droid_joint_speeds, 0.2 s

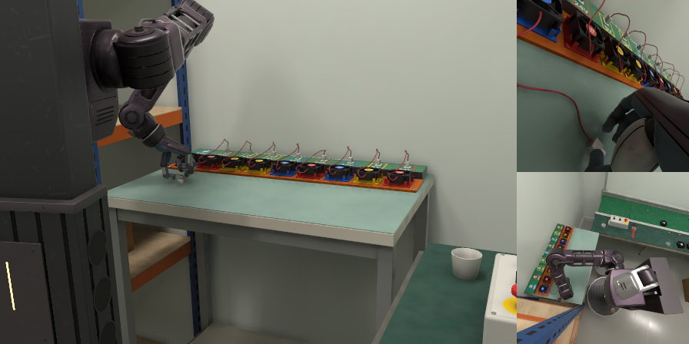R joints 106 1 -142 113 80 -76 162, 405 -85 10, -10 -11 -99, 58 -82 4, 12, tips 14 22 91, 14 57 92, 5 37 62, -8 34 56, -18 33 50. Torso joints 621. Base. Camera -884 -584 379, 94 22 -25, 22 -98 -3

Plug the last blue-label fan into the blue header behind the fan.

[-0.11, -0.03, -0.04, -0.08, -0.09, 0.02, 0.04, 0.84, 0.000, 0.000, 0.000, 0.000, 0.000, 0.000, 0.000, 0.000, 0.000, 0.000, 0.000, 0.000, 0.000, 0.000, 0.000, 0.000, 0.000, 0.000, 0.00]
